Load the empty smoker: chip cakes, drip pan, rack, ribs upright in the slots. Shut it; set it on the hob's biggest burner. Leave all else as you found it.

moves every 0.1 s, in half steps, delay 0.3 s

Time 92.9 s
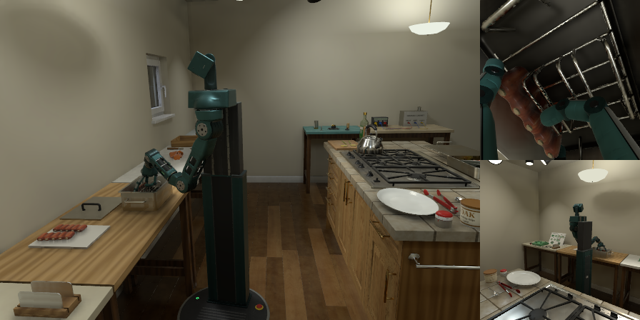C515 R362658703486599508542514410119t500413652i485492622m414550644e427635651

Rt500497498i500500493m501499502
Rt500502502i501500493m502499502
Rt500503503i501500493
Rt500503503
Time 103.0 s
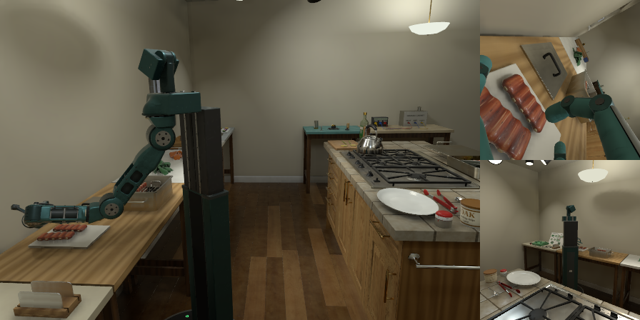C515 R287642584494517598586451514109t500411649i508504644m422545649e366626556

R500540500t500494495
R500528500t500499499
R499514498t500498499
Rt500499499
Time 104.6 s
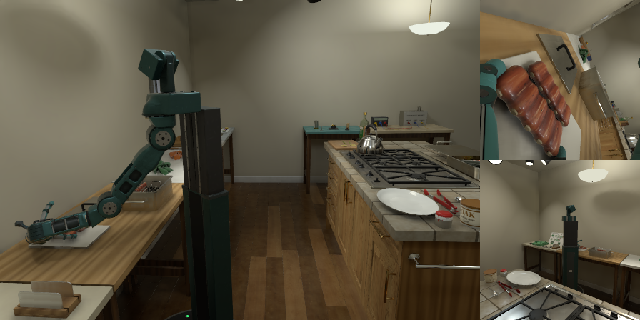C515 R287659584494517598586450514148t500418654i589551641m414550644e365624556

Rt500517504
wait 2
R500480500
R502458496
R504442481501496502500
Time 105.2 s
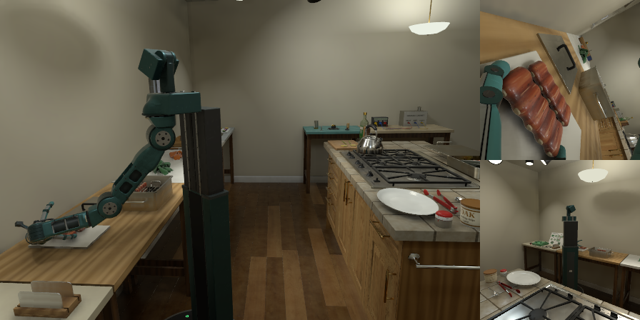C515 R287659584494517598586450514148t500422656i589551641m414549643e365624556

R510442460501492502500
R521458429500484500500
R534474405500478500500
R546484390502476499500
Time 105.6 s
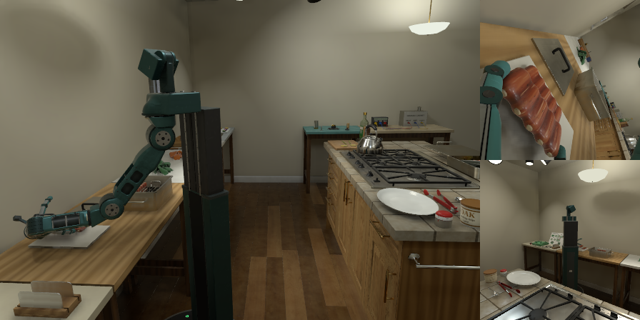C515 R288650582492517598586451515148t500422656i589551641m414550643e367626556

R554484387503474501500
R562486392500472500500
R567486400500474500500
R566486413500476500500
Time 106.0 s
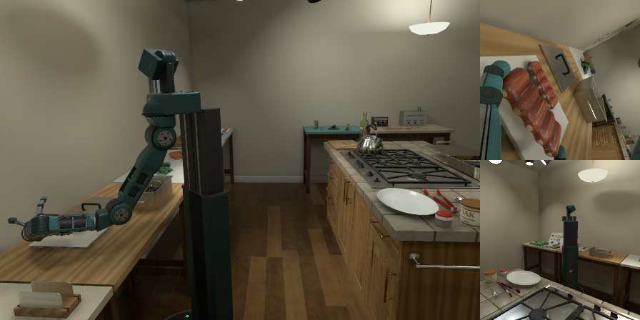C515 R295645562477518596582451529148t500422656i589551641m414550643e375630551

R559488429500478500500
R544492450500484500500
R531494466501490502500
R516498485
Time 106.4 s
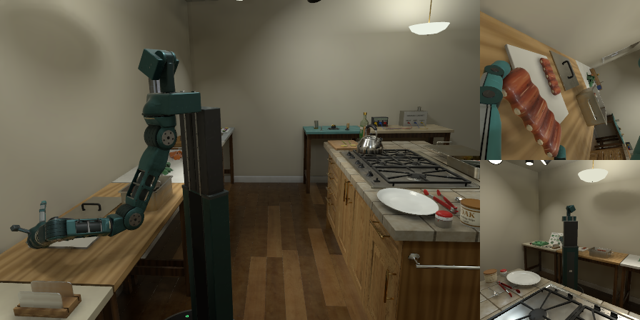C515 R308642542459518589575451544148t500422656i589551641m414550643e387634547

hold
R500498500
hold
hold
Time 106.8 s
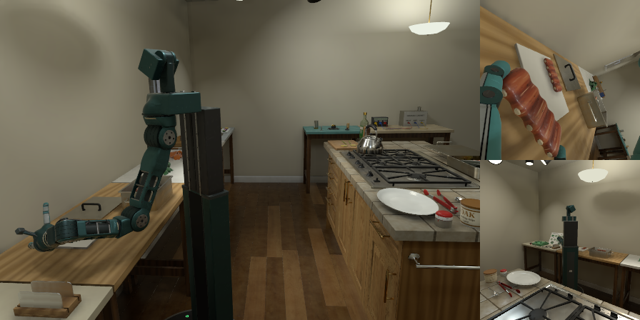C515 R313641536453517587572451549148t500422656i589551641m414550643e392636546

hold
B497500497
B487500488
B472501473
R504496507500500500500 B458502453
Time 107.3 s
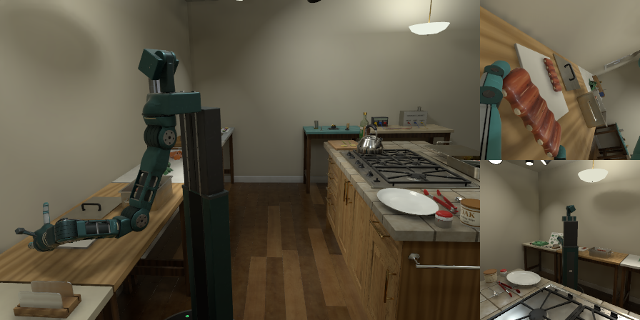C515 R313641536453517587572451549148t500422656i589551641m414550643e392635546

B447504437
R505494511 B440505432
B437506431
B438506434
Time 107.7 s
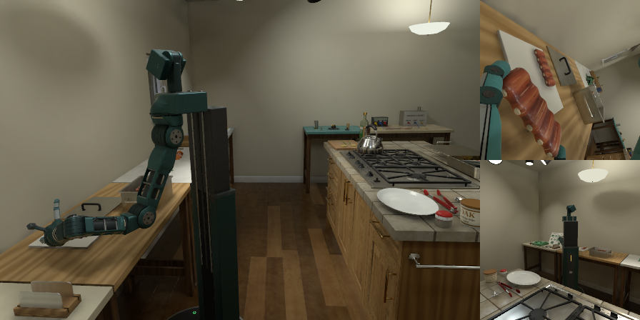C515 R319642550459517589575451544148t500422656i589551641m414550643e398635554

B443506441
B451505452
B463504466
R497502495 B478503481
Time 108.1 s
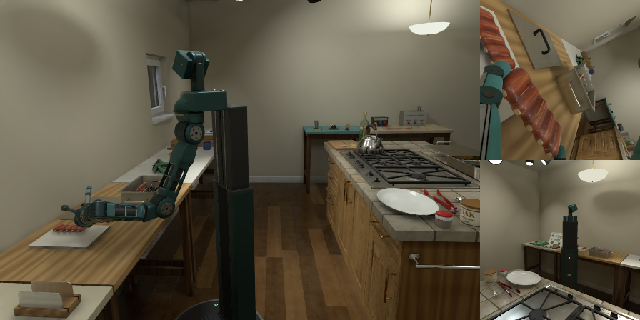C515 R335641588475517595582451530148t500422656i589551641m414550643e412636576

hold
hold
hold
hold
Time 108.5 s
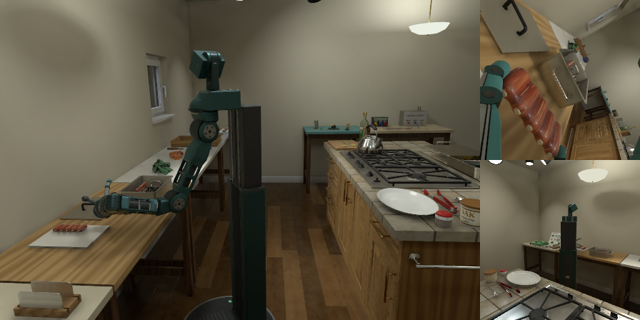C515 R346641606484517597584451522148t500422656i589551641m414550643e423636589

hold
R505474504 B500500500
R502450501
R497422497
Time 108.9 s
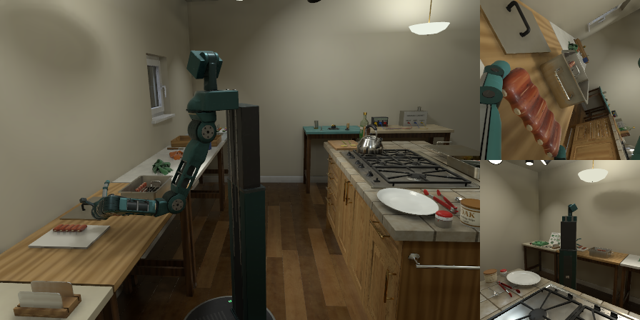C515 R345642604484517597584451523148t500422656i589551641m414550643e423635588

R498402499501500498500
R497384507504498495500
R491378518509496489500
R476392537519490477500
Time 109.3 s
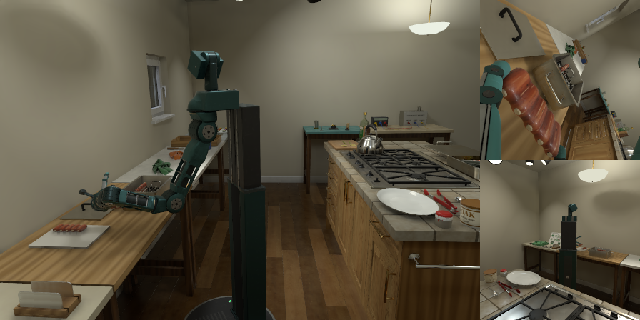C515 R345630604484517597584451523148t500422656i589551641m414550643e421634587

R462414551529484464500
R453444562535478456500
R450466562536476455500
R450480562535474453500
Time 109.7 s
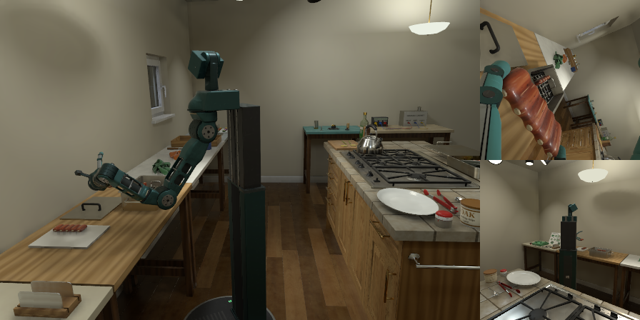C515 R342607609480511597576439522148t500422656i589551641m414550643e413629584

R451482558535472453500
R452486556532472454500
R452492554532472454500
R453498552530470453500
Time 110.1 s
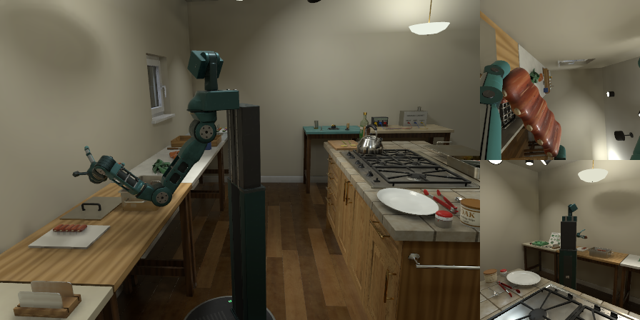C515 R331599622464496593548414515148t500422656i589551641m414550643e408627590

R456502552530468453500
R462506551529468454500
R466510549529468454500
R469514545528466453500
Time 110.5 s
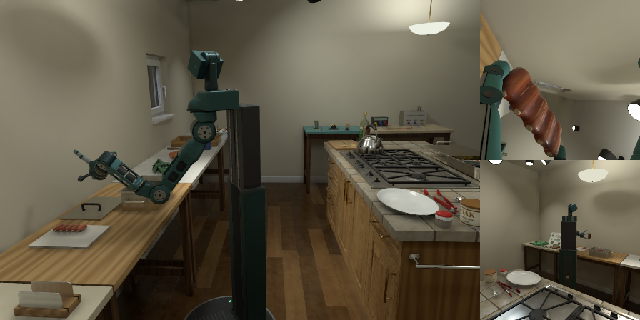C515 R320598633444492582515401500148t500421656i589551641m414549643e405627597

R473516543526466454500
R479520542526464454500
R486524543526464454500
R495528542525464456500
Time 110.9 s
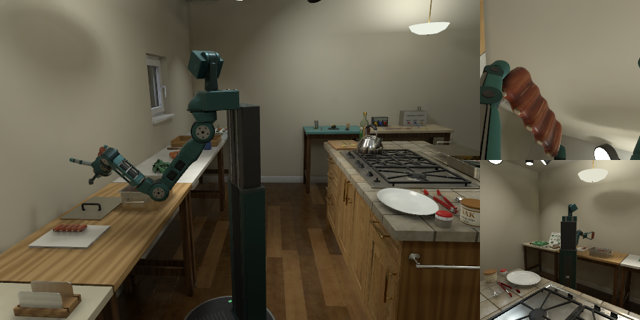C515 R312601643424499565485403480148t500421656i589551641m414549643e404627605

R499530540525464456500
R507532539525462456500
R514532540522460456500
R522534540522460456500
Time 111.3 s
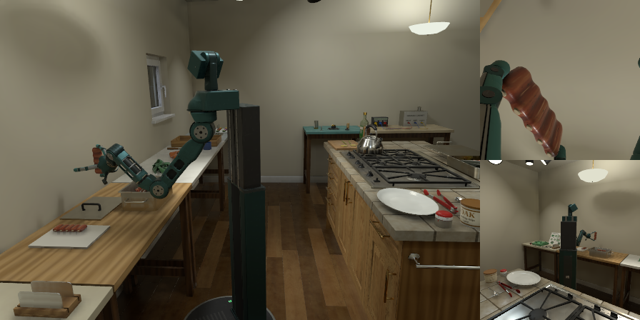C515 R309607651412515545464417457148t500421656i589551641m414549643e403627613

R529534541524460458500
R537534540524460458500
R544534541523460459500
R550532543523458459500
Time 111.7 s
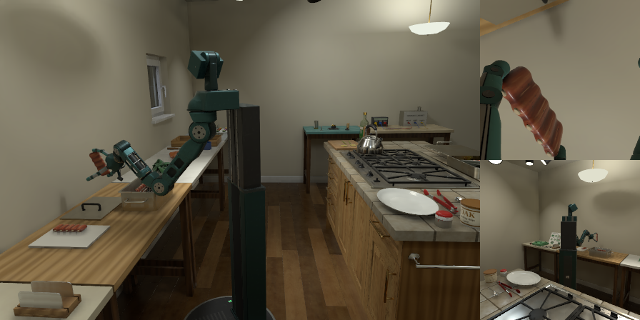C515 R312615659411538523457439433148t500421656i589551641m414549643e404626622

R559532545523458459500
R566530548523456459500
R572530548521456461500
R577526551521456461500
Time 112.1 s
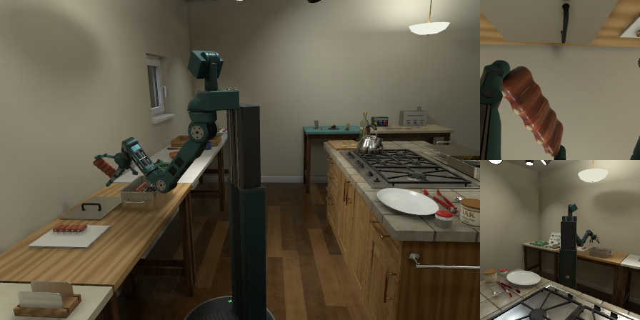C515 R322622667421561506465464414148t500421656i589551641m414549643e406626630

R581524552523456462500
R586520556523456462500
R590518557523456462500
R593512559523456462500
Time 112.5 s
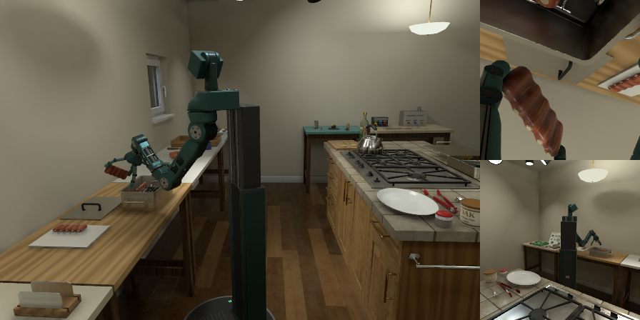C515 R338629678442581495488485402148t500421656i589551641m414549643e409626638

R595510561522456463500
R587506557519460467500
R577504551517466470500
R557500538513474477500
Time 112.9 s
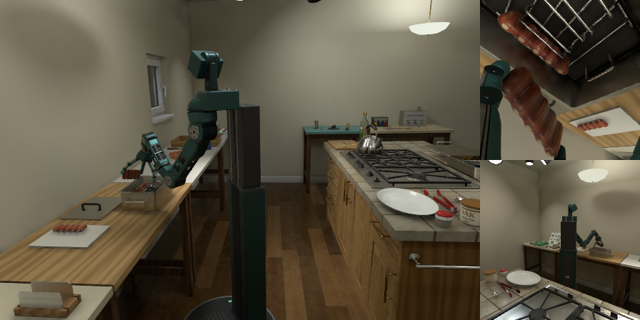C515 R358633690468595494518500402148t500422656i589551641m414549643e414626645

R540500527510484485500
R520498513505492494500
hold
hold
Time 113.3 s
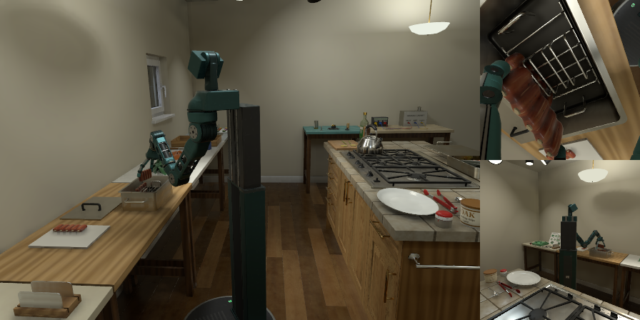C515 R372634700487599500540505408148t500422656i589551641m414549643e418625651

R500500497500500500500
Ri502501501
Ri505503497
R500498500i506504496
Ri508504494
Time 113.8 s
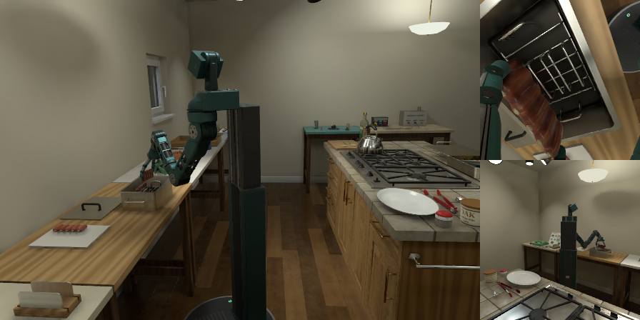C515 R374634701489599501542505409148t500422656i589551641m414549643e419625651

hold
Ri504502497
hold
hold
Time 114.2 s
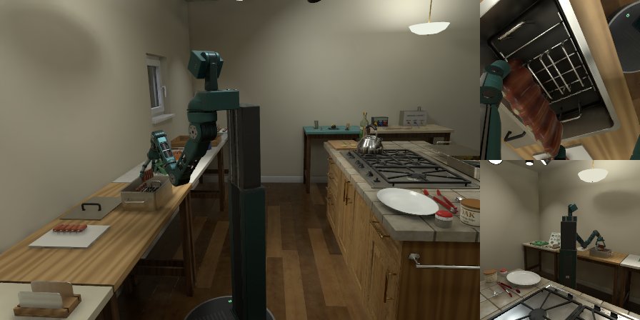C515 R374634701490599501542505409148t500422656i595555637m414549643e419625651

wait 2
R500508503506500505500
R501520506512500510500
R502540504512500510500
R503552503508500506500
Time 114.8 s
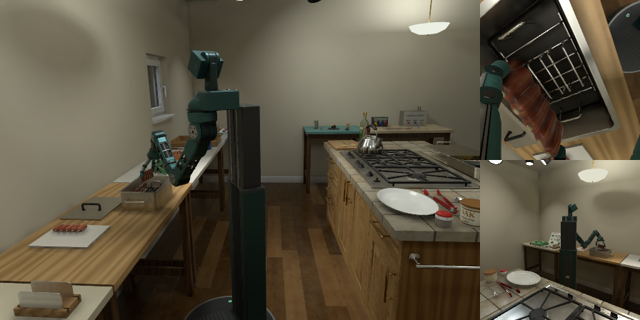C515 R374634701489599501542505409148t500422656i599557634m414549643e419625651

R502556501505500504500
R500550500
R500542500
R500534500
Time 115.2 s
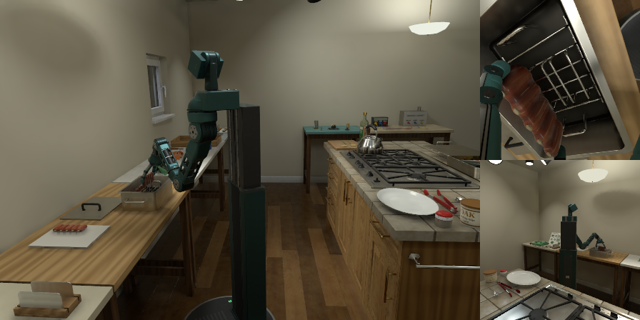C515 R374643702484598508541514410148t500422656i599557634m414549643e424631646

R500530500
R501532498
R501530498
R500526500
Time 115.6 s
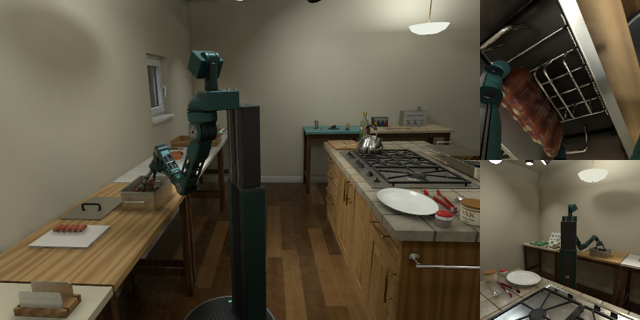C515 R374652702484598509541515410148t500422656i599557634m414549643e428635642

R500514500
hold
hold
hold
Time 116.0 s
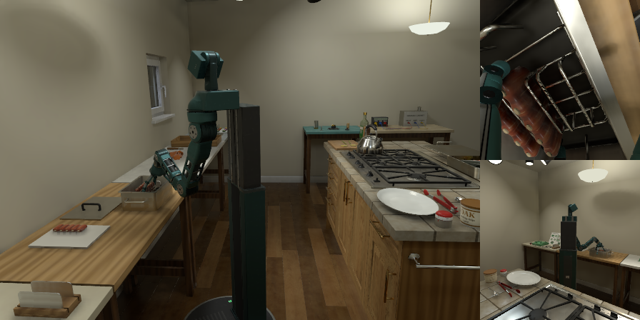C515 R374658702484598509541515410148t500422656i599557634m414549643e430636640

hold
Rt500485493m493504496
R500500500t500487494m492505495
Rt500490494m491505493
Rt500488493
Rt500484490
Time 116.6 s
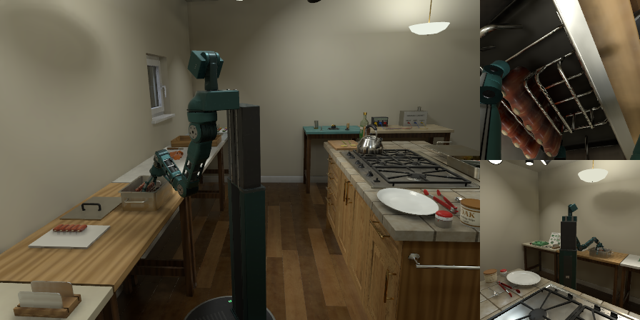C515 R374658702484598509541515410148t500419655i599557634m414550643e430636639

Rt500485490m499500500
Rt500492494m500500501
hold
hold
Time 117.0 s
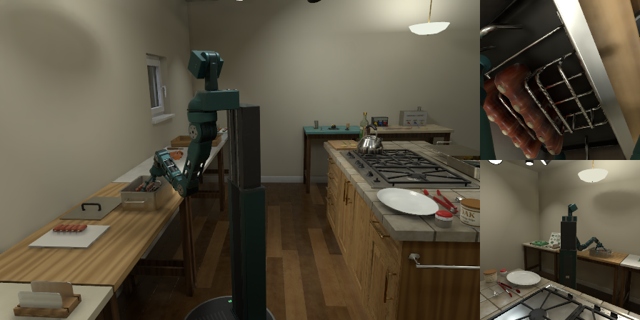C515 R374658702483598509541515410148t500401645i599557634m407554638e430636639

R500480500
R500458500
R500430500
R500416500
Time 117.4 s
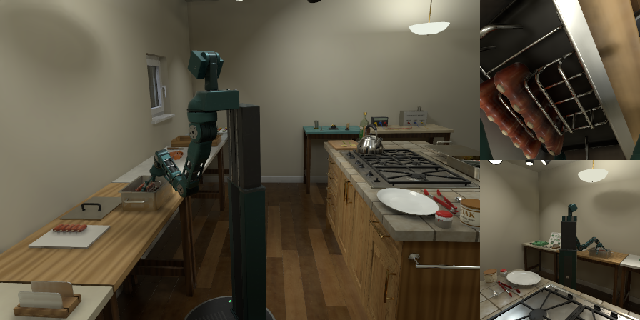C515 R374658702483598509541515410148t500393639i599557634m407554639e430636639

R500410500
R500418500
R500434500
R500456500
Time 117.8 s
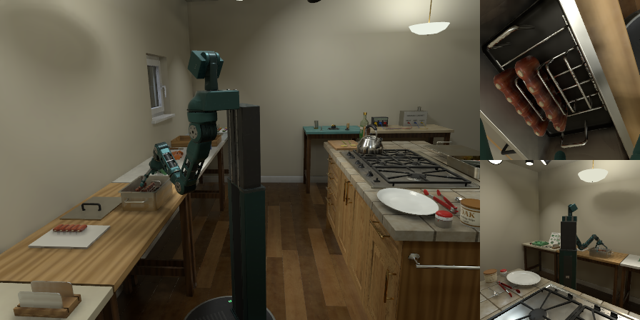C515 R374645702483598509541516410148t500393639i599557634m407554639e426633644

R500478500
R500492500
hold
hold
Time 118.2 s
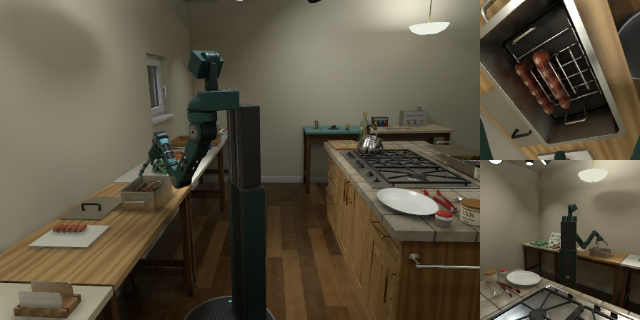C515 R374632702483598509541515410148t500393639i599557634m407554639e421627650

B504500502
B514500507
B529500514
B543501520
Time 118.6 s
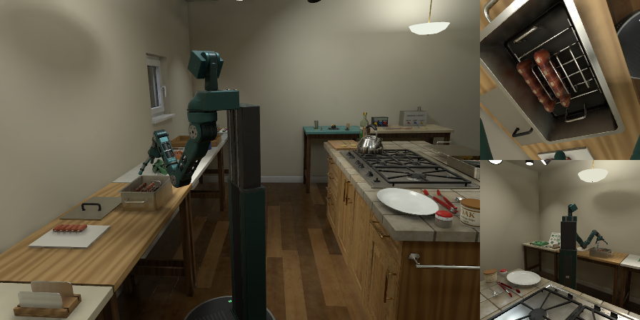C515 R374631702483598509541515410148t500393639i599557634m407554639e420627650

R488504493 B554501525
B560501528
R496500496 B561501528
B557502528
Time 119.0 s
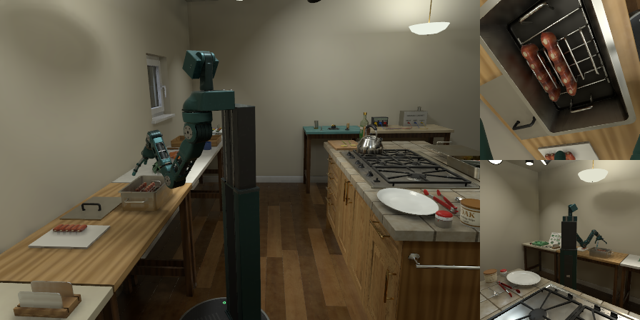C515 R363630695482598508544515412148t500393639i599557634m407554639e410627644

B548501524
B535501516
R507498504 B521500508
hold
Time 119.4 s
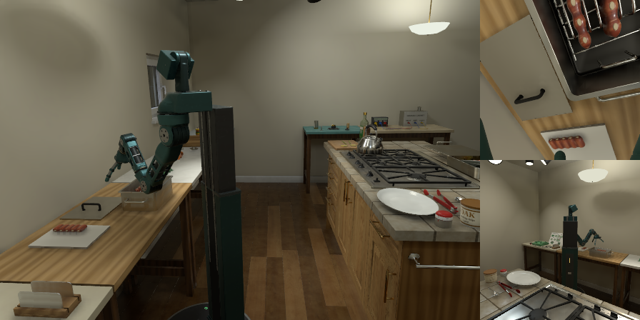C515 R332631675483598507552515416148t500393639i599557634m407554639e385627628

hold
hold
hold
hold
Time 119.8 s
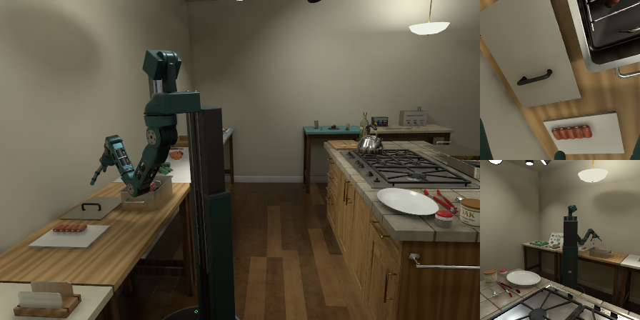C515 R321631666483598507554515417148t500393639i599557634m407554639e375627621

hold
hold
hold
R503476500503500506500
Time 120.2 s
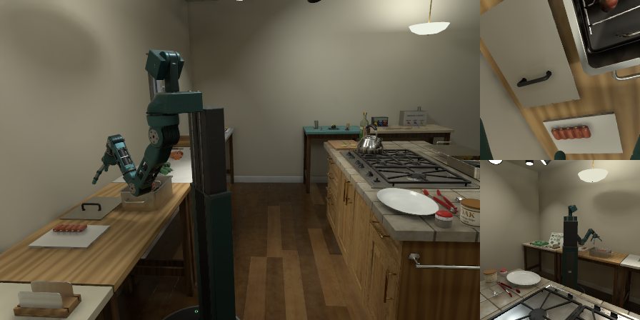C515 R322630667482598506554515417148t500393639i599557634m407554639e376627622

R501450499507500510500
R500420497512500516500
R501398499513500520500
R503380500516500523500
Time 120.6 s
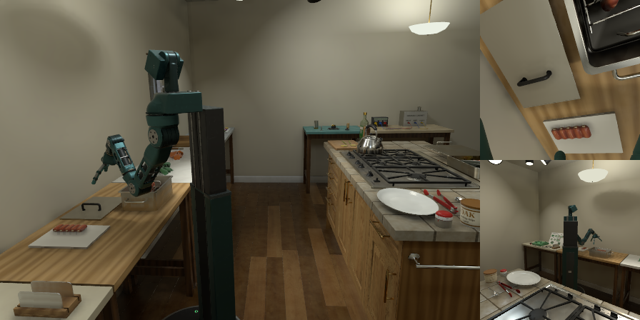C515 R322629667481598507554516417148t500393639i599557634m407554639e375627622

R503372497516500526500
R496370493512504530500
R484378485503508535500
R460410472486514538500
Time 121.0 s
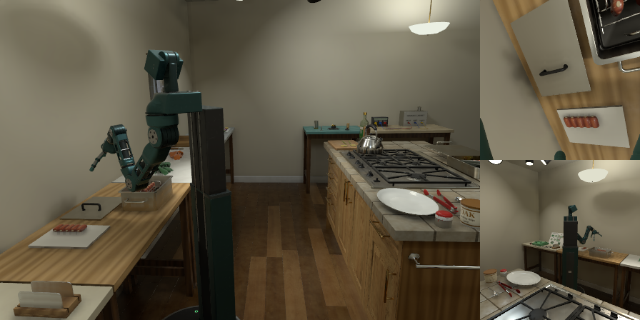C515 R322609667467593516551532420148t500393639i599557634m407554639e371621626

R442444461470518541500
R432474456459520541500
R430488456455522539500
R429494459452524536500
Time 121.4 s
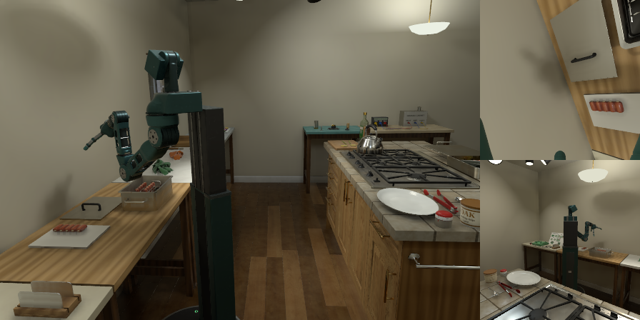C515 R318584664447582520536544418148t500393639i599557634m407554639e362610631

R432494462452524536500
R433492466455526536500
R436490469455528536500
R439488472455528536500
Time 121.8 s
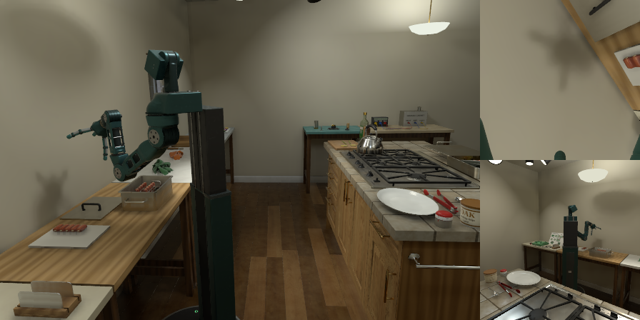C515 R303580654428569506512522403148t500393639i599557634m407554639e358609626

R442488475456530535500
R446488479456530535500
R450488481456532535500
R454490485459534535500
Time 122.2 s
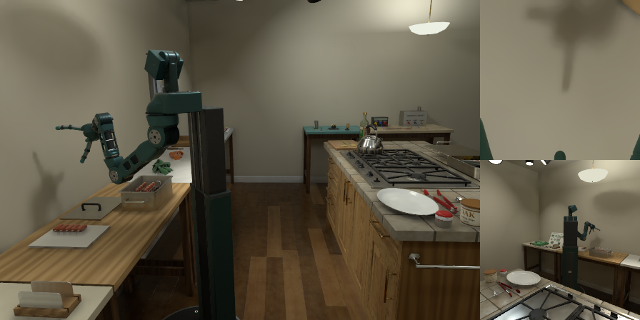C515 R289578648413549502491489401148t500393639i599557634m407554639e356610620

R458490487459534535500
R462494489460534537500
R466496490460536537500
R473500492462538535500
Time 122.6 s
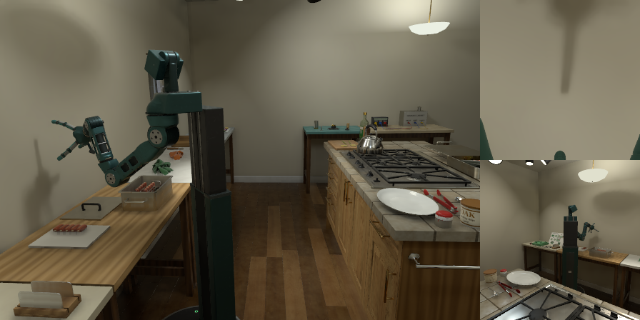C515 R278575644405528512476456413148t500393639i599557634m407554639e353611613

R479500492462538535500
R483504491463538537500
R489508491465538538500
R495512488466540537500
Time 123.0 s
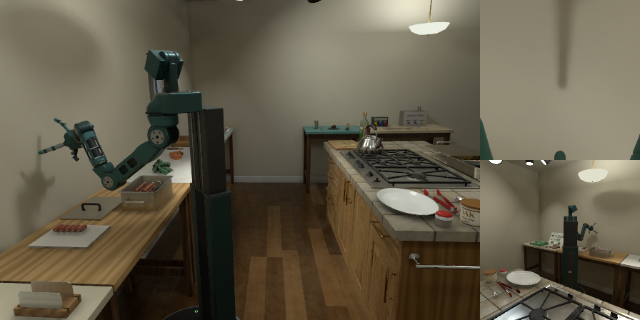C515 R271573642405509531472427437148t500393639i599557634m407554639e352613605

R502514487467540538500
R508516482469540540500
R514522479469540540500
R518524475470540541500
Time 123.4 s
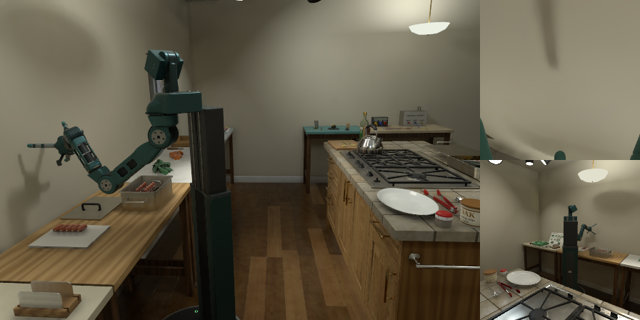C515 R268575641417496556481408465148t500393639i599557634m407554639e352614598

R522526471470540541500
R527530467473540541500
R530534462474540543500
R533538456474538546500
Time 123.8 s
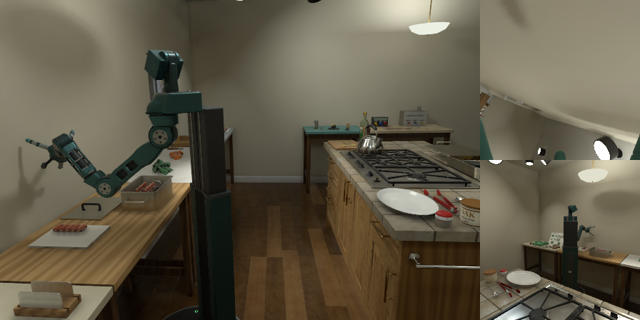C515 R271579637439490578502401489148t500393639i599557634m407554639e352615590

R534540452474538546500
R536544448475538547500
R538546443477536549500
R538550438477534549500
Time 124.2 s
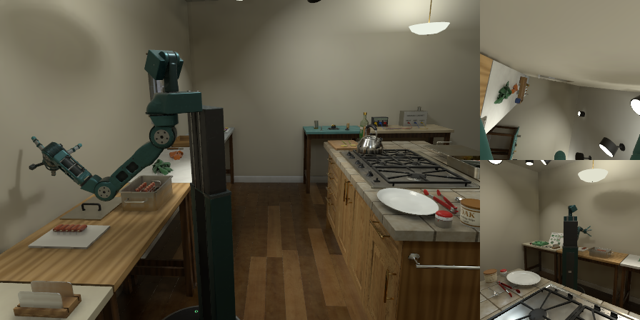C515 R278586630466492594532405503148t500393639i599557634m407554639e353616582

R535554435478532550500
R534566433478530550500
R531582436480528549500
R522604453484520536500
